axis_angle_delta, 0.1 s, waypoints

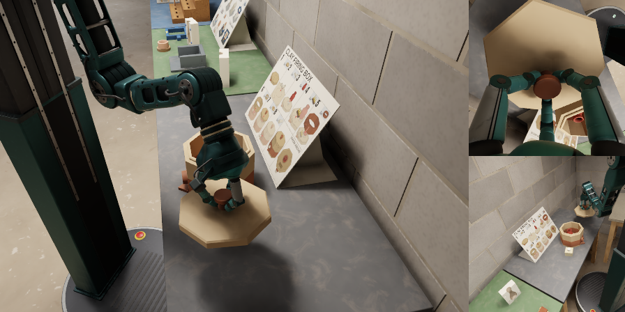R 467 -134 194, -1 1 -100, -80 60 1, 19, tips 0 -19 151, 16 9 152, -14 8 151. Base. Camera 668 -616 725, -27 74 -62, 94 34 -1

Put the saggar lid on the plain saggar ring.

position: -4.2 8.9 1.9; rotation: 0.23 0.36 0.90 3.1; gripper: 2.6; thumb: 0.0 3.0 -1.9; index: -3.9 -2.1 -3.4; middle: 3.7 -2.1 -3.4
base: 0.0 0.0 0.1
